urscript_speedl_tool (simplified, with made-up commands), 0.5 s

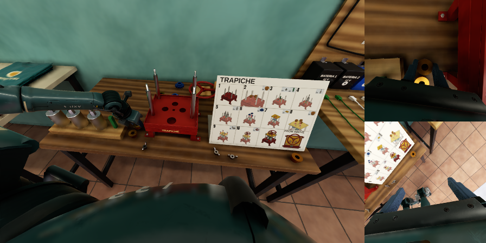R 424 189 93, 15 97 19, 77 0 -63, 110. L -223 494 440, 12 94 33, 94 0 -35, 37. Base. Head 19 47. Camera 534, 0 74 68, 100 0 0

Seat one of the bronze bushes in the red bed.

right: speedl(in_tool([0.000, 0.000, 0.000, 0.00, 0.00, 0.00]), a=5)
right: rq_move(0)
left: speedl(in_tool([0.069, -0.001, -0.189, 0.00, 0.00, 0.00]), a=5)
left: rq_move(195)
set_base([0.000, 0.000, 0.000])
set_head([0.00, 0.00])
